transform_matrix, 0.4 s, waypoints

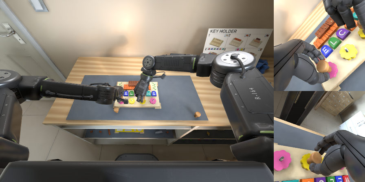R 443 -32 67, 0 0 -100, -86 51 0, 29, tips 13 19 104, 20 60 106, 5 60 105, -8 34 55, -18 32 50. L 444 96 66, 1 0 -100, -99 15 -1, 29, tips 13 -18 105, 20 -60 105, 5 -60 105, -8 -33 55, -18 -33 49. Base. Head 0 54. Camera 128 1 571, 59 0 -81, 0 -100 0
right matrix: -0.506 -0.863 -0.002 0.443 -0.863 0.506 -0.003 -0.032 0.003 0.000 -1.000 0.067; gripper: 0.029; thumb: 0.013 0.019 0.104; index: 0.020 0.060 0.106; middle: 0.005 0.060 0.105; ring: -0.008 0.034 0.055; little: -0.018 0.032 0.050
left matrix: -0.151 -0.989 0.006 0.444 -0.989 0.151 -0.002 0.096 0.001 -0.007 -1.000 0.066; gripper: 0.029; thumb: 0.013 -0.018 0.105; index: 0.020 -0.060 0.105; middle: 0.005 -0.060 0.105; ring: -0.008 -0.033 0.055; little: -0.018 -0.033 0.049
base: 0.000 0.000 0.000
head: 0.001 0.941

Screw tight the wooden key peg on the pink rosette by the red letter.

right matrix: -0.636 -0.772 0.007 0.443 -0.772 0.636 -0.007 -0.033 0.001 -0.009 -1.000 0.067; gripper: 0.019; thumb: 0.013 0.023 0.104; index: 0.020 0.053 0.105; middle: 0.005 0.054 0.105; ring: -0.008 0.034 0.056; little: -0.018 0.032 0.049
left matrix: -0.306 -0.952 -0.003 0.444 -0.952 0.306 0.008 0.096 -0.006 0.006 -1.000 0.065; gripper: 0.020; thumb: 0.013 -0.023 0.105; index: 0.020 -0.055 0.105; middle: 0.005 -0.055 0.105
